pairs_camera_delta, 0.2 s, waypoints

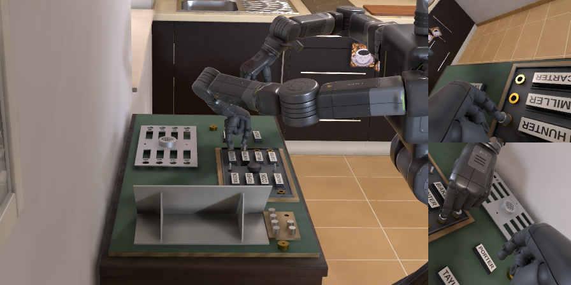R 122 -140 2163, -3 93 36, -89 14 -43, 35, tips 15 12 125, 15 81 126, 6 44 74, -10 40 66, -21 39 59. L 66 1 2037, -1 93 38, -69 27 -68, 24, tips 15 -20 124, 15 -75 125, 6 -43 74, -10 -40 66, -22 -39 60. Base. Camera 804, 3 -93 -37

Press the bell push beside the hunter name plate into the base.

R: position x=-1 y=+0 z=+0 thumb thumb_x=+0 thumb_y=-1 thumb_z=+0 index index_x=+0 index_y=+0 index_z=+0 middle middle_x=+0 middle_y=+0 middle_z=+0 ring ring_x=+0 ring_y=+0 ring_z=+0 little little_x=+0 little_y=+0 little_z=+0 | L: position x=+2 y=-19 z=-14 rotation rx=-0.6 ry=+0.1 rz=+1.0 thumb thumb_x=+0 thumb_y=+0 thumb_z=+0 index index_x=+0 index_y=+0 index_z=+0 middle middle_x=+0 middle_y=+0 middle_z=-1 ring ring_x=+0 ring_y=+0 ring_z=+0 little little_x=+1 little_y=+0 little_z=+0 | base forward=+0 left=+0 turn_left=+0.0
